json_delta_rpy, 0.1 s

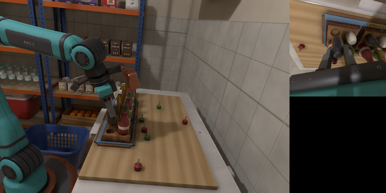R 486 -57 142, 29 14 -95, -42 91 1, 30. Camera 603 -657 472, 0 92 -39, 99 4 9

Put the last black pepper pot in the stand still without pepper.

{"arm": {"position": {"x": 0.0, "y": 0.1, "z": -5.1}, "grip": 0.20}}
